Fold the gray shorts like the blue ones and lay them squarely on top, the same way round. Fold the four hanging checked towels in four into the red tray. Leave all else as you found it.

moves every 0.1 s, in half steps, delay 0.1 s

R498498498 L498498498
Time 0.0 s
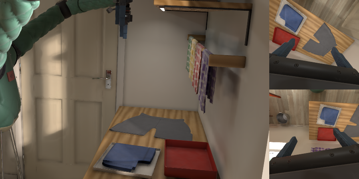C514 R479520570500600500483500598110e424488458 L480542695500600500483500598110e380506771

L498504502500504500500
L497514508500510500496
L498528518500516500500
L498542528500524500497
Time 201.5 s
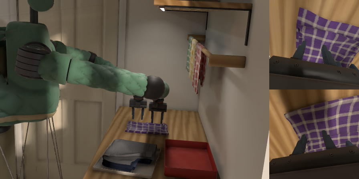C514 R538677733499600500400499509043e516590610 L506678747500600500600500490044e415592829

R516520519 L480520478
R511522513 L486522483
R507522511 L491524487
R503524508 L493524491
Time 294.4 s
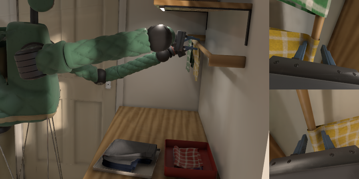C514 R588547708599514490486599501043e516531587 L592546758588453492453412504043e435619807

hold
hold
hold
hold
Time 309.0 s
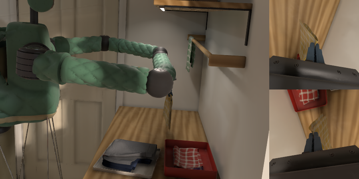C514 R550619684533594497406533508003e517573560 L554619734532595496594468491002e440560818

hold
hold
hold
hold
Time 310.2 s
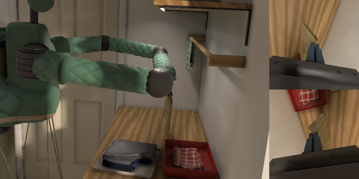C514 R550619684533594497406533508003e517573560 L554619734532595496594468491002e440560818

hold
hold
hold
hold
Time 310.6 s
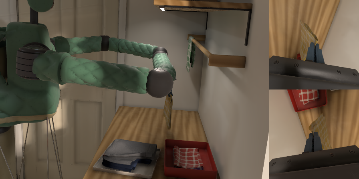C514 R550619684533594497406533508003e517573560 L554619734532595496594468491002e440560818

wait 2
R500506498 L502506498
R504518498 L504518498
R504532498 L504532498
R504540498 L504540496
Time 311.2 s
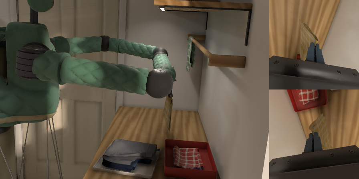C514 R550621684533594497406533508003e517574560 L555621734532595496594468491002e441561818

R502548498 L502546496
R500548496 L500548498502500498500
R492550497500500496500e499526510 L492552499500500496500
R484552499499500494500 L484550499499500492500
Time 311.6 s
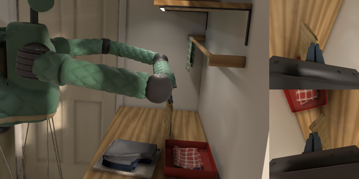C514 R551631684533594497406533508003e516579560 L556631734532595497594467491002e442566818

R476548502501500492500 L476546500499500492500e489526507
R472546500499500492500 L472544498499500492500e490524505
R468542499499500490500 L468542499499500492500e487524507
R464540499499500490500 L464540501499500490500
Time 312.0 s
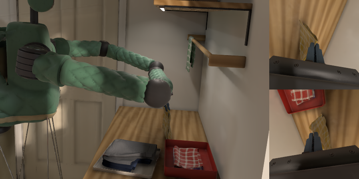C514 R547642684538593496408538508003e516584561 L552642734538593496592462491002e438571820

R458538502499500490500 L458538502499500490500
R454534504499500490500 L452536502499500490500
R448536503499500490500 L450536502499500490500
R450534502499500490500 L450534502499500492500
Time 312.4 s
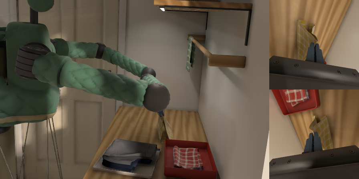C514 R539651685544590496411545508003e515589562 L543650735544589495589455492002e430576824

R450536502499500492500 L450536500499500492500
R452534502499500492500e498524518 L452534502499500490500
R454536500499500490500e498524520 L452534502499500490500
R454534502499500490500e498526520 L454534502499500492500
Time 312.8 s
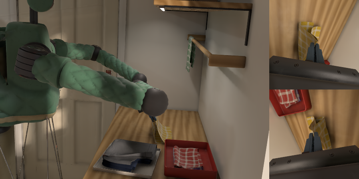C514 R529658686550586495414550508003e514594564 L534658736550586495586449492002e422580828

R454536502499500492500e496532522 L456536502499500492500
R456536502499500492500e496528522 L456536502501500492500
R456536502499500492500 L456536500499500492500
R458534502499500492500 L458534500499500490500
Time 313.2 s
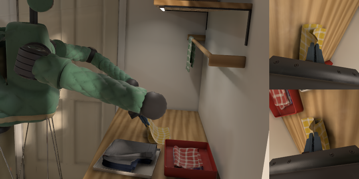C514 R520666687556583495418556507003e514600568 L524666737555583495583444492002e414585831

R456536502499500492500 L456534502499500490500
R458532502499500492500 L458532502499500492500
R458530502499500492500 L458530504499500492500
R458528502499500492500 L458528502499500492500e476514504
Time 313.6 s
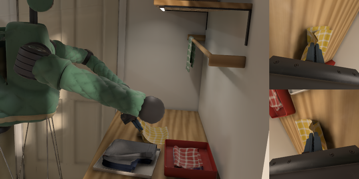C514 R511674688561579494421561507003e513606573 L515674737561579494579439493002e406590833

R458526502499500492500 L458526500499500492500
R460524501499500494500 L460524501499500494500
R462524501502500496500 L462524501500500496500
R462522501500500496500e494520523 L462522501500500496500
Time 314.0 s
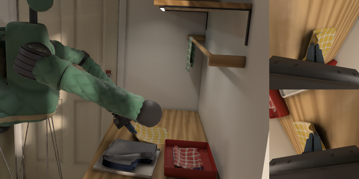C514 R503680689565576494424565507003e511612577 L507680738565576493576435493002e400592835

R464520499499500494500e494518527 L462520501499500494500
R466516501 L466514501
R466512501500500496500 L468510501500500496500
R470504501 L470506499
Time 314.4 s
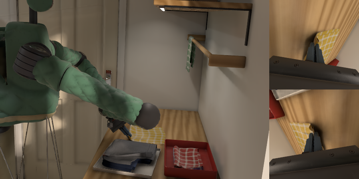C514 R495685689567574494426567506003e509616581 L500685739567574493574433493002e394595836

R474502500 L474502500
R480502500 L480500500
R484500499 L484500499
R488498499 L490498499
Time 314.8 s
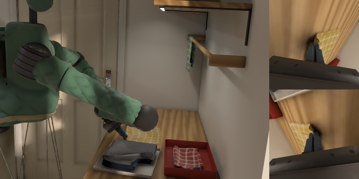C514 R490686690568573494427568506003e508619584 L494686739568573493573432494002e390595836

L494496499
hold
R498498498
L500498498
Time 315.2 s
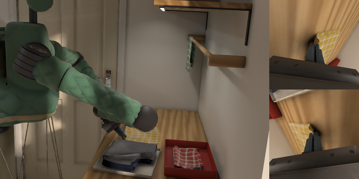C514 R489686690568573494427568506003e508620585 L493686740568573493573432494002e389595837

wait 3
R500498500
hold
hold
R498496498
hold
R500496498500500500506 L500496498502500500510
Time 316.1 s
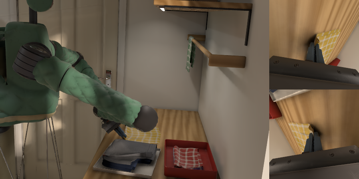C514 R489686690568573494427568506003e508620585 L493687740568573493573432494002e389595837

R502498498 L502496498502500500506
R504496498500500500512 L504496496500500500513
R504494498 L504494496
R502494498502500500507 L502492498500500498515
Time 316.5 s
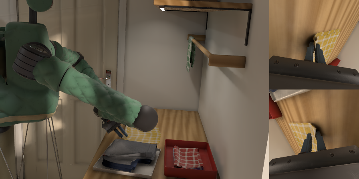C514 R489686690568573493427568506015e508619585 L494686739568573493573432493014e389595836

R500494498 L500492498
R496490498 L496490498
R490484499 L490484499
R484478499e503492514 L484478499
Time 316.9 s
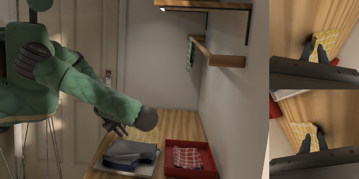C514 R489685690568573494427568507022e508619584 L494685739568573493573432493022e389595837

R476474500 L476472500
R478468502500498500505 L474468502500498502505
R488468501498494504500 L476468500501494506500
R498460500499490510511 L476462500501490510511e502478504
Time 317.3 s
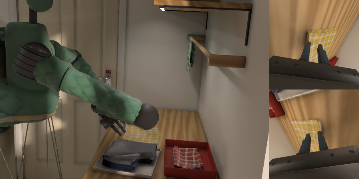C514 R485680691568574495427568506023e509618586 L489680740568574494573432494022e385592838

R502450502501484514500 L470450501501484514500
R504448504501478516504 L472448500500478518504
R508458503497476516500 L480458496498476518500
R515466507495474516503 L489466493495474516503
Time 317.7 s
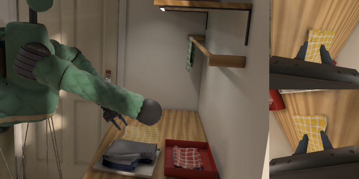C514 R486670691560580503420560496037e511611581 L484670740559580502580441504037e385587839

R523472508493472517500e514450473 L495472494495470516500
R531474509493470515503e514448471 L497476492495470514503
R537476509495470514500e511450469 L497476488493470515500
R541480508495470514503 L497478488493470515503
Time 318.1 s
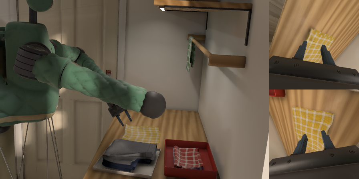C514 R492665694549587510417550476043e514600575 L483665739549587510584450524043e391587838

R547478510493470515500 L497478486495470514500
R551480510493470515503 L497482484495470514503
R551484512495470514500 L499484484493470515500
R549488512495470514503 L499488484493470515503e545502486
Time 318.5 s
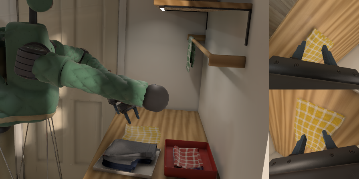C514 R502661696536592515419539456049e516591569 L483661737536592515581461544049e400588835

R547488512493472515500 L499488484493472515500
R545490512493470515503 L500492482495472514503
R541492512495470514500 L500494482493470515500
R537496513493470513500 L500496480493470513500
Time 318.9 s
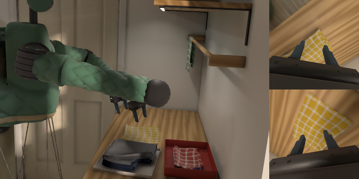C514 R512660699522596517427528437055e517585567 L483660733523596517573472562055e408589833

R533498513491470509500 L502496480491468509500
R531498513490468505504 L502498478491468507504
R531498513490468505500e505488532 L506500477490468505500
R529500514490468505500e505490536 L508502473490468505500
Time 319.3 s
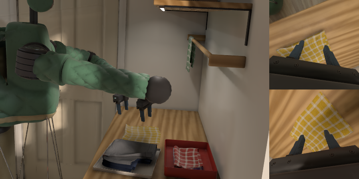C514 R520660702513598515442519421059e518582570 L484660730513598515558481579059e413591830

R529502514490468503500e505492538 L510502471490468505500
R529504514492468503503e503500540 L512504471490470503503
R530502518492468505500e504498542 L514502471490470503500
R528504518490470505500e502504548 L512506471490468505500
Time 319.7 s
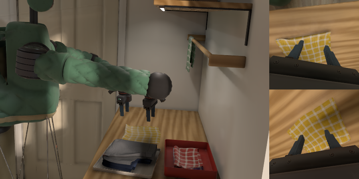C514 R526661706506599510461512408062e519579576 L486661724507599510539488591062e418595827

R526508518490470503500e503506552 L513508469490468505500
R524508518490470503504 L515508469490470503504
R521510516490470503500 L515510469490470503500
R517506515492476503500 L514508473492476503500
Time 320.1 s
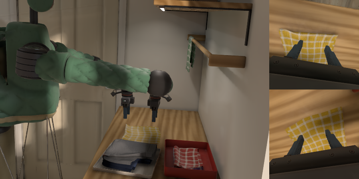C514 R532664710502600504483504402066e519579584 L490663718502600504518496598066e423599824

R513506511496482502500 L508506479494482503500
R506504505498488502500 L503504486496488502500
hold
L500496496
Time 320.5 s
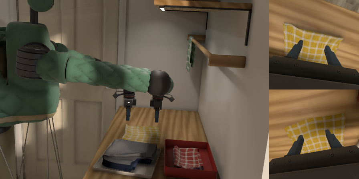C514 R535665712499600500495500400066e519579590 L492665715500600500505500600066e425602821

hold
hold
R500508498 L498510498
R500522500 L500522498e505508494
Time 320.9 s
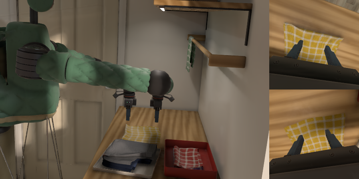C514 R535665712499600500495500400066e519579590 L492665715500600500506500600066e425602821

R498536500 L502538496e505514492
R500544500 L504546496e505520490
R498550500500498498500 L502550498
R498552500 L502548498
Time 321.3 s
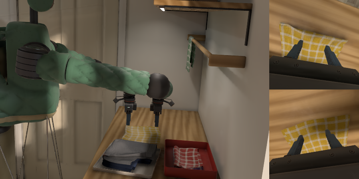C514 R535674713499600500494500400066e519583591 L493674714500600500506500600066e426605820

R498540500 L500542498502498498500
R498536498e493528517 L498536498
R498528498e496522518 L500528498
R500526498e496520518 L500526498
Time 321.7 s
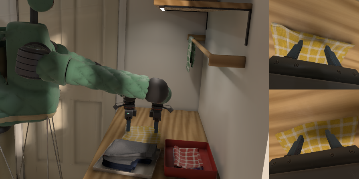C514 R535683713500600500495500400066e518589593 L493683715500600500505500600066e425609819

R500524498 L498526498
R500520498 L498520498500500500500
R498516498 L498516496
R496510498 L500510496
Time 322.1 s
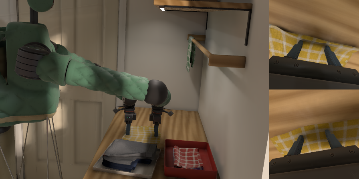C514 R535689713500600500495500400066e517591594 L493689715500600500505500600066e425612818

R496504498
R498506498 L498504498
R498506498
R498506498500500502500
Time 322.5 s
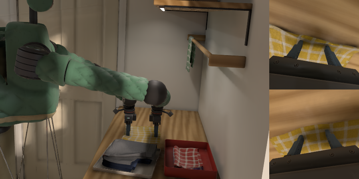C514 R535689713501600500495500400066e517592595 L493689714500600500505500600066e425612818

hold
hold
R498506496500500500492 L498504496500500500492
R497506494500500500490 L498504496500500500490
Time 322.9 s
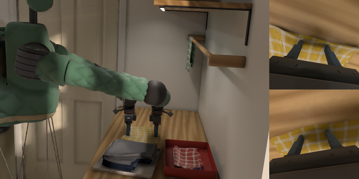C514 R535689713500600500495500400066e517592595 L493689714500600500505500600066e425612818

R497506494500500500490 L497504494500500500490
R497506492500500500490 L497504494500500500490
R497506492500500500490 L497504492500500500490
R497506490500500502490 L497504494500500500490
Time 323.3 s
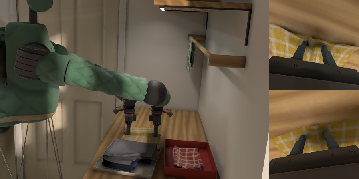C514 R535689713500600500495500400055e517592594 L493689714500600500505500600044e425612818

R497506490500500502490 L497504494
R497506490 L497504494500500500490
R497506492500500500490 L497504492
R497506492500500500490 L495504494500500500492
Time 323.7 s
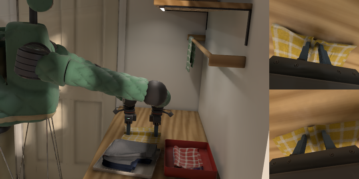C514 R535689712500600500496500400041e517592593 L493689713501600500505500600027e426613817

R497504492500500500490 L495504494
R497504490500500500490 L497504494500500500492
R497504490500500500490 L497504492
R497506492500500502490 L495504492500500502493
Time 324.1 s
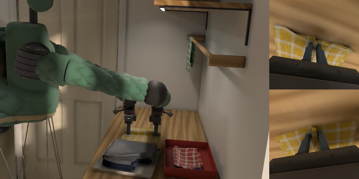C514 R535689711500600500496500400021e517592592 L493689712501600500505500600013e426613817

R497504494500502502490 L495504492500500500493
R497504492500502500492 L497504494500500500500
R497504492500500500494
hold
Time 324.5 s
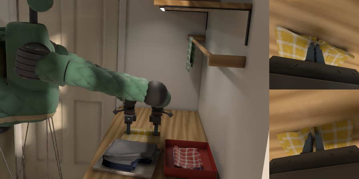C514 R535689710500600500495500400005e517592592 L493689711500600500505500600004e427613816

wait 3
R498502496 L496500496
R498496496 L496494496
R498488496 L496486498
R498478496 L496478498500498500500
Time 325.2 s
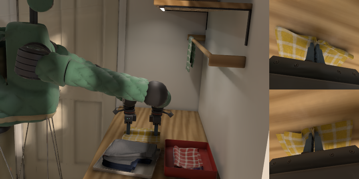C514 R535689710500600500495500400005e517592591 L493689711500600500505500600004e427613816

R498470498 L496470498e506486501
R498466498500498500500 L498466498e508484501
R500464498 L498464498e508486501
R500464498 L498466498e506490501
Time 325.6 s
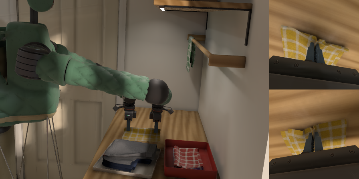C514 R535683710500600500496500400005e518589590 L493683711500600500504500600004e427611817

R500462498 L500464498e506488501
R500460498 L500460498
R500460498502502500500 L498458498502502500500
R502458496502504500500e502486498 L498458498502504500500
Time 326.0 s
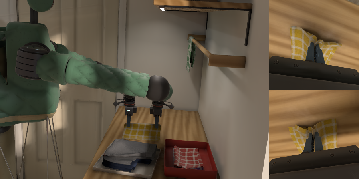C514 R535676710499600500496500400005e518585589 L493675711500600500504500600004e428608818

R501452494502504500500e504478500 L500454500502504500500
R502450496502504498500 L502452500504504502500
R502450496502504500500 L504450500504504502500
R503446494502504500500 L504448500502504500500
